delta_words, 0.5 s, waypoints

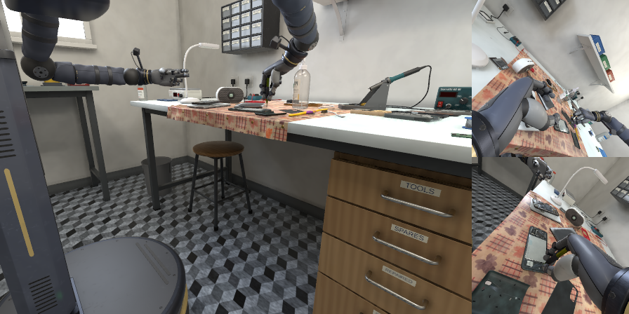R 116 40 887, -14 98 10, -54 -16 83, 4, tips 17 36 124, 25 57 125, 5 54 124, -10 43 56, -22 42 51. L -229 -49 1072, 85 0 -53, -53 0 -85, 35, tips 15 -22 124, 24 -72 125, 6 -72 125, -10 -40 66, -22 -39 59. Base. Camera 856, 0 29 96, 100 0 0

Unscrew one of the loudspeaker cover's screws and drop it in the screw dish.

R down 7 near 1 tipaway 0 open 8t499497500i500504500m500506500r500499502l500499501 L right 1 down 1 away 1 tipaway 0 close 1t500500500i500500500m500500500r500500500l500500499 B500500500
